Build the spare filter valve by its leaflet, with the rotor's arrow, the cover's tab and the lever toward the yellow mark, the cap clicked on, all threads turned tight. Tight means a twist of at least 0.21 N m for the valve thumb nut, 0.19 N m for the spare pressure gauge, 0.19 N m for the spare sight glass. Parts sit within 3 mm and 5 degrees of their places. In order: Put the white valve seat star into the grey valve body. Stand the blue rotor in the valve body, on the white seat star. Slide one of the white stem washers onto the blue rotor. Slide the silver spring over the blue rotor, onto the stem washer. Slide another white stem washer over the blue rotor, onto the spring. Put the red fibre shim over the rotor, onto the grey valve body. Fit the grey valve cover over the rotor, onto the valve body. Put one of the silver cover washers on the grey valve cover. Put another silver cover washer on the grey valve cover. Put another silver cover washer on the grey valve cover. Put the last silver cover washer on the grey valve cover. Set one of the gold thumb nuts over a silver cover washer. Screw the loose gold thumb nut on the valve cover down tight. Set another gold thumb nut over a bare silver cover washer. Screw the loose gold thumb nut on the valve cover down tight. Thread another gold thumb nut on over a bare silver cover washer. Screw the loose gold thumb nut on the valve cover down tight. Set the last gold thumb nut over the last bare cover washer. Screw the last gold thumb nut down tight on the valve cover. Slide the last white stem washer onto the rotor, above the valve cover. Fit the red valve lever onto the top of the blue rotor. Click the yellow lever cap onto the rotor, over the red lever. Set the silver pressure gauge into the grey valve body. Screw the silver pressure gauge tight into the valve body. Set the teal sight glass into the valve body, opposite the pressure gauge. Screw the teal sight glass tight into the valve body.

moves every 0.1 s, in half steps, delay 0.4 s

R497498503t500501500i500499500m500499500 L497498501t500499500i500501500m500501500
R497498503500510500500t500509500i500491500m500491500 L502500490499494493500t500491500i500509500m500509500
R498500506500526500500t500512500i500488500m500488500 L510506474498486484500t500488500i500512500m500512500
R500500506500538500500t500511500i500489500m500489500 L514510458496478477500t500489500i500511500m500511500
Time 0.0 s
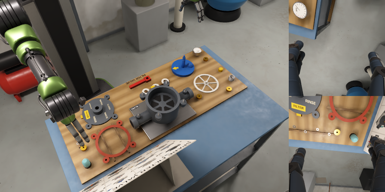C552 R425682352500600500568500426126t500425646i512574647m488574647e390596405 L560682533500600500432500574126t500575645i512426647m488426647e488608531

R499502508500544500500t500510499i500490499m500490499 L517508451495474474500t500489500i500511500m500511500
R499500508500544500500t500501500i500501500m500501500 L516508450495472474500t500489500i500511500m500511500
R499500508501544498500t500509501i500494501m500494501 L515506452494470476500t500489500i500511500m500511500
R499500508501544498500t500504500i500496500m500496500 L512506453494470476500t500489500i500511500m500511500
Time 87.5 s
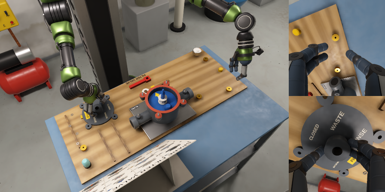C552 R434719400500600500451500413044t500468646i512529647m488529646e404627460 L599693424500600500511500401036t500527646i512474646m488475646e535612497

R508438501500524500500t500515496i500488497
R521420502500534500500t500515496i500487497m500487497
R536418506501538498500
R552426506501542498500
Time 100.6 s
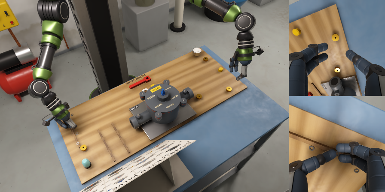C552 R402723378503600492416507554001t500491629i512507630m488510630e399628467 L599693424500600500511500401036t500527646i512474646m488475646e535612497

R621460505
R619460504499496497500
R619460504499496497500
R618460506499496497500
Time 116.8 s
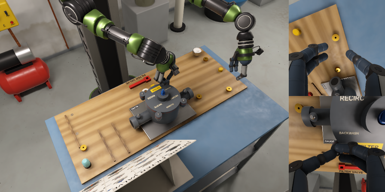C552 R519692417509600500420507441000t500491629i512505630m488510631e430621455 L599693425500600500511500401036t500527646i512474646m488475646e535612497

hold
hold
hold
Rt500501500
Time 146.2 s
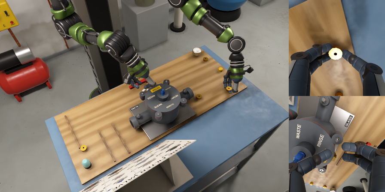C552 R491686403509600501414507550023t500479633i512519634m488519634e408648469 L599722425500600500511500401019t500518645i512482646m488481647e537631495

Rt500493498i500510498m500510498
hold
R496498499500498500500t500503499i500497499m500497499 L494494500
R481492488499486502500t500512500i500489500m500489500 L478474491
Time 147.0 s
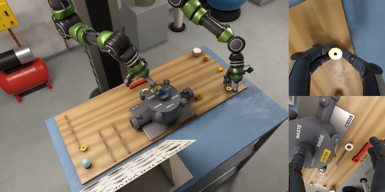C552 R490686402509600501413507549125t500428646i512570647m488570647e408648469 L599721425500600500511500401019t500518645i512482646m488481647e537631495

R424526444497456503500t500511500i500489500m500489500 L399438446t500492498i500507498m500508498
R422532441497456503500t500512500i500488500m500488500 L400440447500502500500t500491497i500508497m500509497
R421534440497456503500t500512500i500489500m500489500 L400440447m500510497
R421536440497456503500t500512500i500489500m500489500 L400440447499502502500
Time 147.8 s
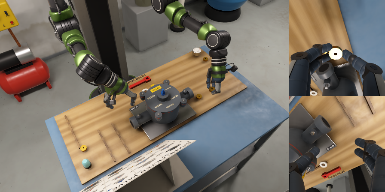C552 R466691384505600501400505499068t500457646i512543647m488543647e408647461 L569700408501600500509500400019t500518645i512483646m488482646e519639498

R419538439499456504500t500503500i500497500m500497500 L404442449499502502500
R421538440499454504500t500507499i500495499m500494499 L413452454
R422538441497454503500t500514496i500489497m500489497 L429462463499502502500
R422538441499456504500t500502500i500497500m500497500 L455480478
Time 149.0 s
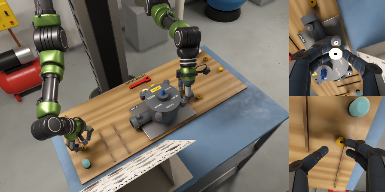C552 R425713351500600501432501427035t500474645i512525647m488526647e405632422 L534681389500600500506500400019t500518645i512483646m488482646e508638489

R501498503
hold
hold
L502498505
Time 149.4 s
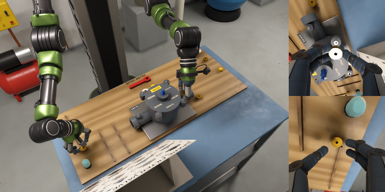C552 R424714350500600500434500425035t500474645i512525647m488526647e405630419 L534681389500600500506500400019t500518645i512483646m488482646e508638489

R502496505 L504500506
hold
hold
R501498503
hold
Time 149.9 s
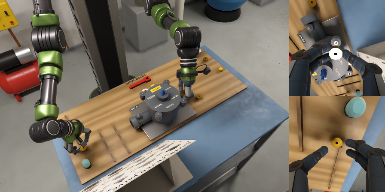C552 R424714350500600500434500425035t500474645i512525647m488526647e405630419 L534681389500600500506500400019t500518645i512483646m488482646e508638489

hold
L499516502
L499534502501500498500
L501540503
L501532503
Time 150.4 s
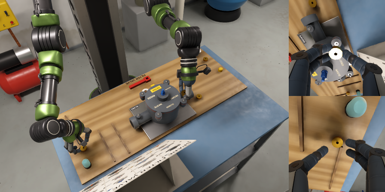C552 R424714351500600500434500425035t500474645i512525647m488526647e405630420 L535681389500600500506500400019t500518645i512483646m488482646e508638489

L501524503
L499520504
L499512502
hold
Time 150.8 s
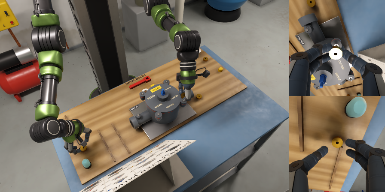C552 R424714350500600500434500425035t500474645i512525647m488526647e405630419 L535686389500600501506501400019t500518645i512483646m488482646e508638489

hold
hold
L499500504500532500500
L499500504500562500500
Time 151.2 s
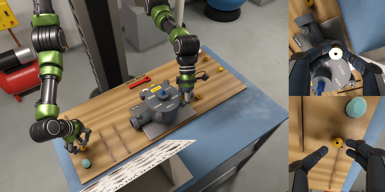C552 R424714350500600500434500425035t500474645i512525647m488526647e405630419 L535690389501600500506500400019t500518645i512483646m488482646e508638490

L499500504500582500500
L499500504499586502500
L499500504499586502500
L499500504499582502500
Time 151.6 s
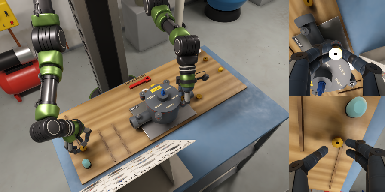C552 R424714351500600500434500425035t500474645i512525647m488526647e405630419 L535690389501600500501500400019t500518645i512482646m488482646e508638490

L499500504499556502500
L499500504499528502500t500493498i500505499m500507498
Lt500498499i500502499m500502499
L500498504t500501500i500499500m500499500
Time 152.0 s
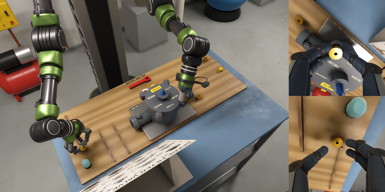C552 R424714351500600500434500425035t500474645i512525647m488526647e405630419 L534690389501600500451500413019t500518645i512482646m488482646e512635486

Lt500502500i500498500m500498500
Lt500503500i500497500m500497500
Lt500504500i500496500m500496500
Lt500506500i500495500m500496500
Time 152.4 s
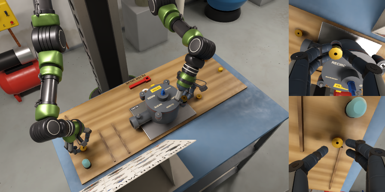C552 R424714350500600500434500425035t500474645i512525647m488526647e405630420 L534690389500600499431500428019t500518645i512482646m488482646e514633483

Lt500504500i500497500m500496500
L500498504
L501496524
L505496547i500499501
L513496559
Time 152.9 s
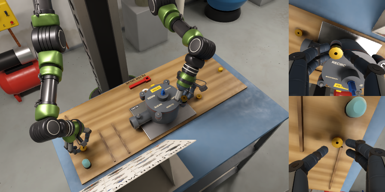C552 R424714350500600500434500425035t500474645i512525647m488526647e405630420 L534690390500600500431500428029t500524646i512477646m488478646e514633483

L524498557i500499500
L546498536
L559500509t500495499
L549498474t500495499
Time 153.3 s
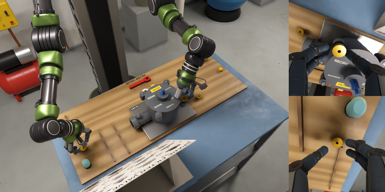C552 R424714350500600500434500425035t500474645i512525647m488526647e405630420 L534690393500600500431500428034t500527646i512476646m488475646e514635487

L526498450
L497500443
L475498449t500503500
L454498471t500505501
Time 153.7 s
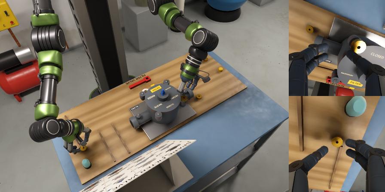C552 R424714351500600500434500425035t500474645i512525647m488526647e405630419 L540690400500600500431500428034t500526646i512475646m488475646e515637491

L441498498t500506501
L453498531t500505501
L477498551
L507500559t500500501
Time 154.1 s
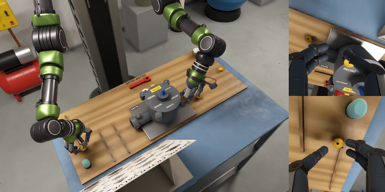C552 R425714350500600500434500425035t500474645i512525647m488526647e405630419 L543690391500600500431500428029t500521644i512475646m488475646e518631483

L526500553500500500500t500499500
L547502534t500496499
L557502508
L547498474t500495499
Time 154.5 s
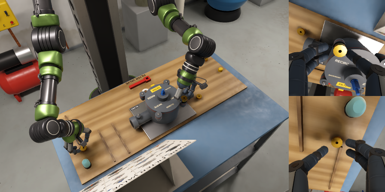C552 R424714351500600500434500425035t500474645i512525647m488526647e405630420 L534689393500600500431500428036t500528645i512475646m488475646e514635487

L526498450
L500500442
L476500447t500503501
L452498468t500505502
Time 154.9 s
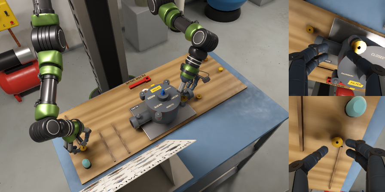C552 R424714351500600500434500425035t500474645i512525647m488526647e405630419 L540690400500600500430500428034t500526645i512475646m488475646e515637491

L441498498t500507502
L452496528
L477498553t500504500
L505498558t500501500
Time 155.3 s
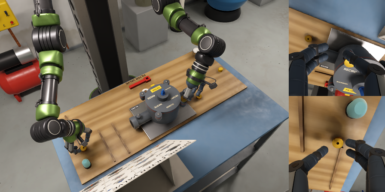C552 R425714350500600500434500425035t500474645i512525647m488526647e405630419 L543690391500600500431500428029t500521644i512475646m488475646e518632483

L526500553t500499499
L546500531t500496499
L556500505
L547498474t500496499
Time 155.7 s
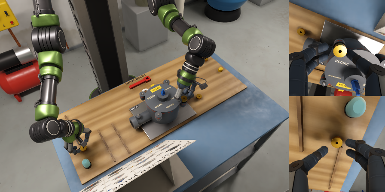C552 R424714350500600500434500425035t500474645i512525647m488526647e405630420 L534690393501600500431500428036t500528646i512475646m488475646e514635487

L526498450t500498500
L498500441t500501501
L477500445
L454498469t500506502
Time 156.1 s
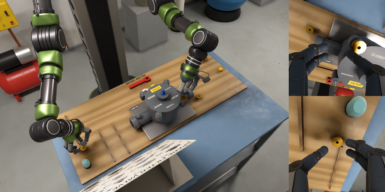C552 R424714351500600500434500425035t500474645i512525647m488526647e405630419 L540690400500600500431500428034t500526645i512475646m488475646e515637491

L441498498t500507502
L452498528t500506501
L475498552
L505498558t500501500
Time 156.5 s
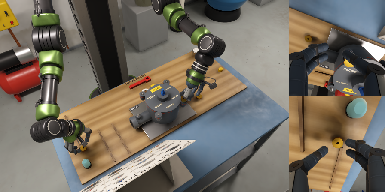C552 R425714350500600500434500425035t500474645i512525647m488526647e405630419 L543690391500600500431500428028t500520644i512475646m488475646e518632483

L526500553t500498499
L546502531
L556500505t500496499
L547498474t500496499
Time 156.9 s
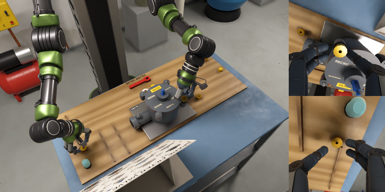C552 R424714350500600500434500425035t500474645i512525647m488526647e405630420 L534690393501600500431500428036t500528646i512475646m488475646e514635487

L526498450t500498500
L498500441t500501501
L477498445
L452498468t500506502
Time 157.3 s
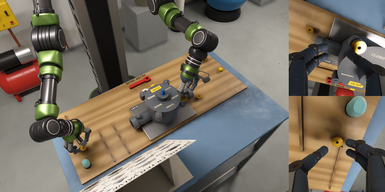C552 R424714351500600500434500425035t500474645i512525647m488526647e405630419 L540690400500600500431500428034t500526645i512475646m488475646e515637491

L439500491t500507502
L451500504t500506501
Lt500504501
Lt500501500
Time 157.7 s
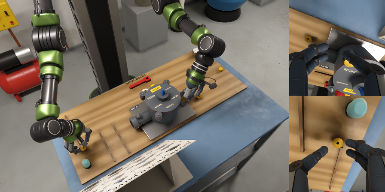C552 R425714350500600500434500425035t500474645i512525647m488526647e405630419 L543690391500600500431500428028t500520644i512475646m488475646e518632483

Lt500499499
Lt500498499
L500498500
hold
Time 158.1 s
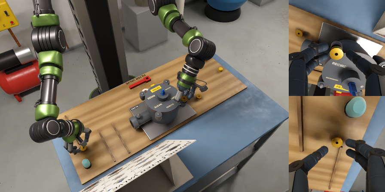C552 R424714351500600500434500425035t500474645i512525647m488526647e405630420 L534690390500600500431500428036t500528646i512475646m488475646e514633483

hold
L499496504
hold
hold
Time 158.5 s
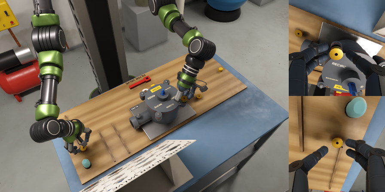C552 R424714350500600500434500425035t500474645i512525647m488526647e405630419 L535691389500600500431500428035t500527645i512475646m488475646e515633483

hold
L500498526
L502496548
L511498563
